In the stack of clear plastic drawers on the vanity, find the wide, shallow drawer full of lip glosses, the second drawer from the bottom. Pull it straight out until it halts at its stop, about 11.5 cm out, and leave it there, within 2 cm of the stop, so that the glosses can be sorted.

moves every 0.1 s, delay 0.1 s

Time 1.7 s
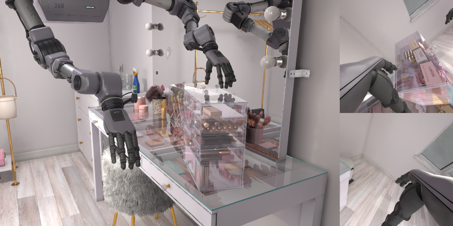C514 R469578446500600500547500412096t515488623i526605624m505606625r484606622l460602603e394509516 L547540548500600500453500588096t515512623i526395624m505394625r484394622l460398603e522459644

hold
L499498500501500498500t500497501i500503501m500504500r500504500l501503501e494512504
L498496500503500494500t500493501i499507501m500507500r501507500l501505503e486530507
L495494499505501490500t500490501i499510501m500510500r501510500l501507503e478547507
L494492499508501487500t500489500i499510500m500510500r501510500l501506503e471560503
L494491499509501486500t500490500i499509500m500511500r501510500l501505502e466565495
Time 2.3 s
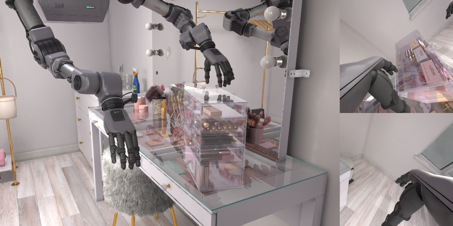C514 R469578446500600500547500412096t515488623i526605624m505606625r484606622l460602603e394509516 L546538548510599505454500589085t515503624i525404626m505403625r485403622l462404606e516470646

L493490498509501485500t500490500i499510500m500511500r501510500l501506502
L493491498509501485500t500490500i499510500m500511500r501511500l502508502
L493491499509501485500t500489500i499510500m500511500r501511500l502509501
L494491500509501486500t500489500i499510500m500511500r501511500l502510501
L495492500508501487500t500490500i499506500m500505500r500505500l502509500
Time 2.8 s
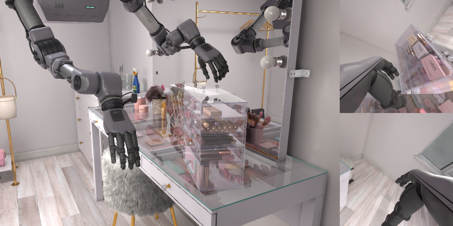C514 R469578446500600500547500412096t515488623i526605624m505606625r484606622l460602603e394509516 L544533548535592519455498589052t515487624i523420626m505420625r486420622l464417609e497502638

L496494499507501488500t500498500i500505500m500505500r500505500l501505500
L497495500506501491500t500498500i500504500l501504500
L498496500504500494500t500498499i500504499m500502499r500503500l501504500
Lt501487498i499508498m500503499
Lt500499500i500500499m500501500
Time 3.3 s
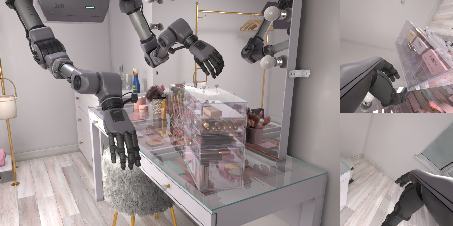C514 R469578446500600500547500412096t515488623i526605624m505606625r484606622l460602603e394509516 L542530548549583527455497589037t515479624i523429625m505427625r487427622l466426609e482517627

Lt500496500i500501500m500501500
Lt499505501i500496501m500499501
B499497495
B498491482
B496482464
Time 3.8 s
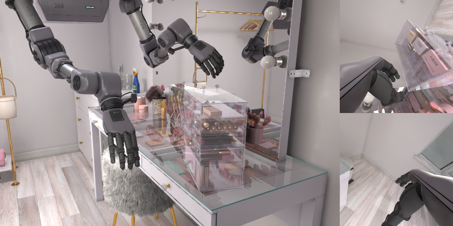C514 R467578445500600500546500411096t515488623i526605624m505606625r484606622l460602603e393509516 L542530547549583527456497590036t515478624i523428625m505427625r487427622l466427609e481517626

L498501499 B493475448
B491469437
B491466432
B491467434
B492471441
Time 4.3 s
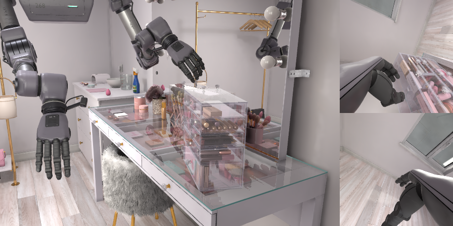C514 R423578431500600500527500404096t515488623i526605624m505606625r484606622l460602603e368509515 L517530515554583517475497597036t515479624i523428625m505427626r487427622l466427609e474517607

B494478454
B496486470
hold
hold
hold
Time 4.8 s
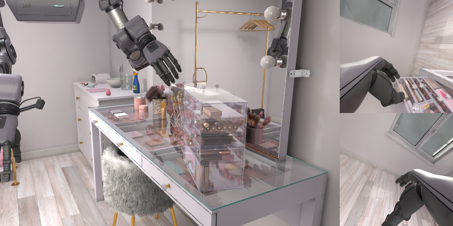C514 R396578427500600500516500401096t515488623i526605624m505606625r484606622l460602603e348509517 L499530500555583510487497599036t515479624i523428625m505427626r487427622l466427609e466517593

hold
hold
hold
L498510501501500495500
L495520503502500490500
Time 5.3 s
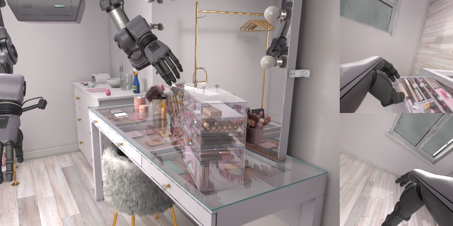C514 R397578427500600500516500401096t515488623i526605624m505606625r484606622l460602603e349509517 L500530500556582510487497599036t515479624i523428625m505427626r487427622l466427609e467517594

L491532505503501486500
L492537506504501482500
L492541506504501480500
L491542506504501480500
L492541507504502480500
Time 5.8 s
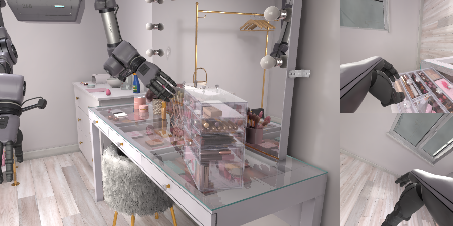C514 R397578427500600500516500401096t515488623i526605624m505606625r484606622l460602603e348509517 L497547503577563514486495599036t515479624i523428625m505427626r487427622l466427609e441525596

L494541507504502481500
L495542507504502481500
L495542506504502480500
L496541506504502480500
L498539506504501481500
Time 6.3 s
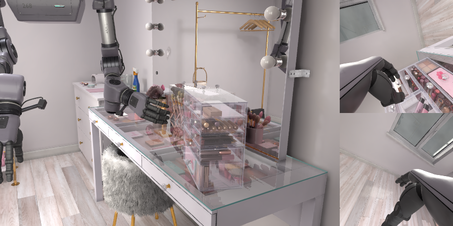C514 R397578427500600500516500401096t515488623i526605624m505606625r484606622l460602603e348509517 L494567506594531515486493599036t515479624i523428625m505427626r487427622l466427609e432525598

L499537506504501482500
L499536506504502484500
L500529505503502487500
L501520503502501491500
L500511502501500495500
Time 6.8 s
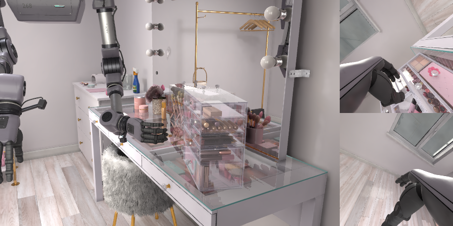C514 R397578427500600500516500401096t515488623i526605624m505606625r484606622l460602603e348509517 L494583509599502514486491599036t515479624i523428625m505427626r487427622l466427609e435527589

hold
hold
L500501500
hold
hold
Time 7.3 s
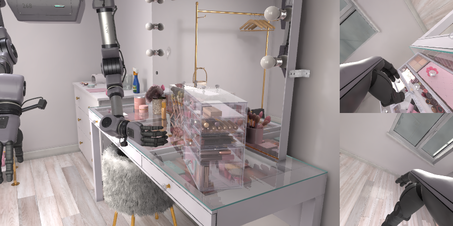C514 R397578427500600500516500401096t515488623i526605624m505606625r484606622l460602603e348509517 L494585509599499514486491599036t515479624i523428625m505427626r487427622l466427609e435527585

L512505501
L525511503
L536514504500499500500
L535514504t500498500i500501500m500502500r500502500l500502500
L531512503500499501500t500497500m500501500
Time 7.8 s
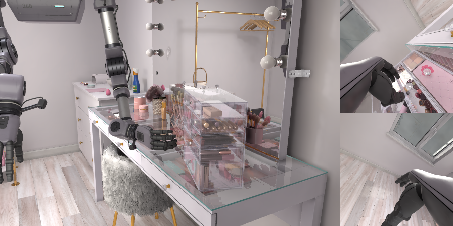C514 R397578427500600500516500401096t515488623i526605624m505606625r484606622l460602603e348509517 L504589510599499515485491598036t515479624i523428625m505427626r487427622l466427609e441527581

L526509503500499501500t501490498i500504499m500503499r501506500l501505500
L518505502t500498500i500502500m500503500r500503500l500502500
L510503501t500497500i500504500m500505500r500505500l501504500
L506501501m500505500r500505500l501505500
Lt500497500i500504500m500505500r500505500
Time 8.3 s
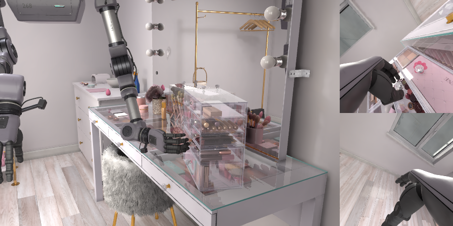C514 R397578427500600500516500401096t515488623i526605624m505606625r484606622l460602603e348509517 L514593511599500516484490598026t515473624i522432625m505433625r487434622l468432609e448525575

L501500501t500497500i500504500m500505500r500505500l501505500
Lt500497500i500504500m500501500r500505500l501505500
Lt500497500i500504500m500500499r500505500l501505500
Lt500502500i500502500r500505500l501505500
Lt501491498i500504499m500505499r500501500l500501500
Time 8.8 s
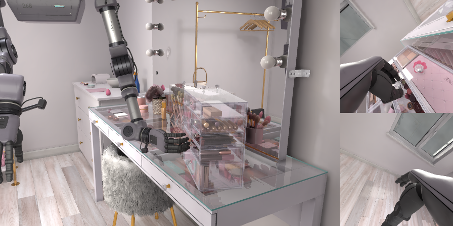C514 R397578427500600500516500401096t515488623i526605624m505606625r484606622l460602603e348509517 L515593512599500516484490598020t515470624i522436625m505435625r488442622l469440609e448525575

Lt502482494i499508497m500507498
Lt502481494i499509497m500507498
Li499510497m500508498
L499500500m500508497
L495500499l500501500
L489500498
L480500496t502481494m500508497
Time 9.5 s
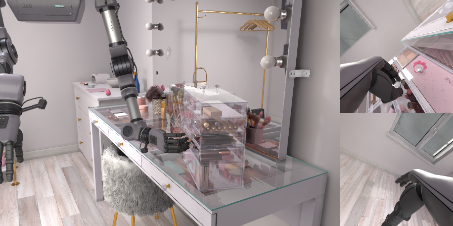C514 R397578427500600500516500401096t515488623i526605624m505606625r484606622l460602603e348509517 L514593512599500516484490598017t515468624i522437625m505436626r488442622l469441609e448525575

L473500495t502479492i499512496m500509497
L468500494t502476490i499513495m500510496
L466500494t503475490
L467500494
L468500494
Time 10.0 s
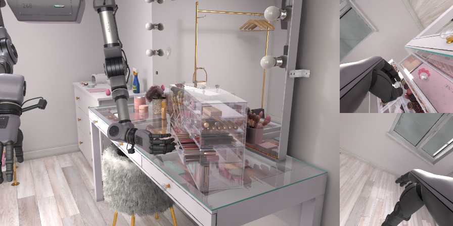C514 R397578427500600500516500401096t515488623i526605624m505606625r484606622l460602603e348509517 L500593509599500516484490598016t515468624i522438625m505436626r488442622l470442609e440527576

L473500494
L478500495
L484500496
L488500496
L492500497
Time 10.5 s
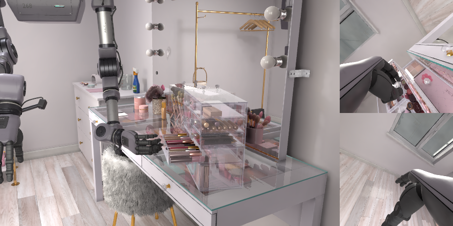C514 R397578427500600500516500401096t515488623i526605624m505606625r484606622l460602603e348509517 L488593508599500516484490598016t515468624i522438625m505436626r488442622l470442609e433527576

L494500497
L495500497
L496500497
L497500498
hold
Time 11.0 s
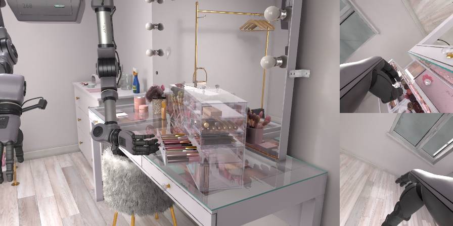C514 R397578427500600500516500401096t515488623i526605624m505606625r484606622l460602603e348509517 L486593507599500516484490598016t515468624i522438625m505436626r488442622l470442609e431527575

hold
L498500498t501487496i500506498m500506498
L499500498t500501500i500501500m500501500
Li500499500m500499500r500499500l500499500
hold
Lt500499500i500499500m500498500r500498500l500498500
Lt500500499i500498500m500498500r500498500l500498500
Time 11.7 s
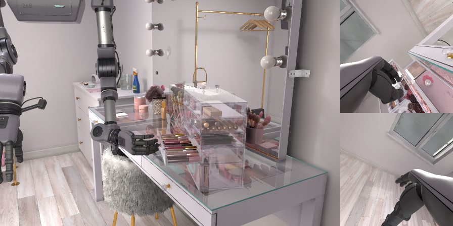C514 R397578427500600500516500401096t515488623i526605624m505606625r484606622l460602603e348509517 L486593507599500516484490598020t515471624i522437625m505435626r488441622l469441609e431527575

L496499499t500504499i500495500m500495500r500495500l499495500
L490498498t500509500i501491501m500493500r499491500l498492500
L481495497t500512500i501488500m500491499r499486500l497487500
L475491496t500511500i501488500m500490499l497488500
L471486495t500510500i501488500m500489500r499488500l497486500
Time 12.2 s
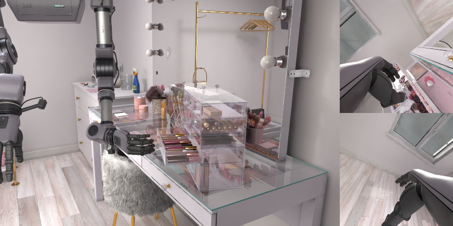C514 R397578427500600500516500401096t515488623i526605624m505606625r484606622l460602603e348509517 L480591506599500516484490598041t515481624i523426625m505426625r487428622l467429610e429528576

L472484496i501493500m500493500r499490500l498490500
L476484496i500497500
L483488497
L491493498
hold
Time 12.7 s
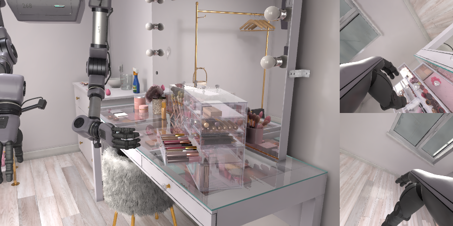C514 R397578427500600500516500401096t515488623i526605624m505606625r484606622l460602603e348509517 L469584504599500516484490598057t515489624i524417625m505417625r486417622l464417610e420527580

hold
hold
hold
hold
hold
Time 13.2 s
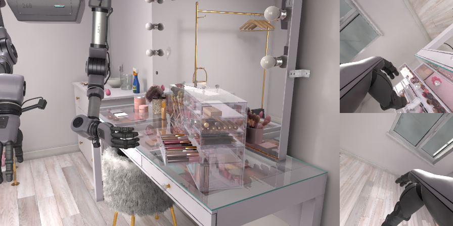C514 R397578427500600500516500401096t515488623i526605624m505606625r484606622l460602603e348509517 L468584504599500516484490598057t515489624i524417625m505417625r486417622l464417610e419527581

hold
hold
hold
hold
hold
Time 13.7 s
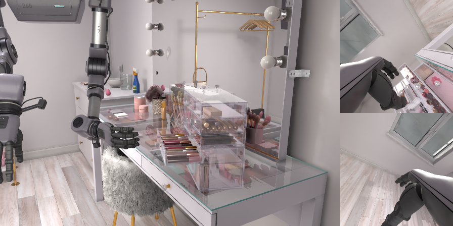C514 R397578427500600500516500401096t515488623i526605624m505606625r484606622l460602603e348509517 L468584504599500516484490598057t515489624i524417625m505417625r486417622l464417610e419527581

done
